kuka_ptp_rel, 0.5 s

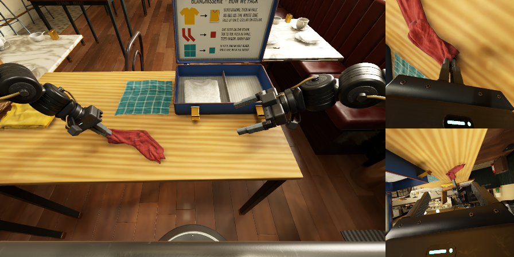R joints 96 58 -107 119 -23 20 73, 475 -149 167, 6 85 -53, -100 7 0, 100. L joints 102 58 -121 105 -48 13 153, 507 337 40, 10 -39 -92, -23 89 -40, 5. Torso joints 650. Base. Head 0 52. Camera 125 0 559, 61 0 -79, 0 -100 0

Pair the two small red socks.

L: PTP_REL {A1 -1.82, A2 1.60, A3 0.04, A4 0.44, A5 1.78, A6 -1.90, A7 0.26}
L: GRIP(4.3)
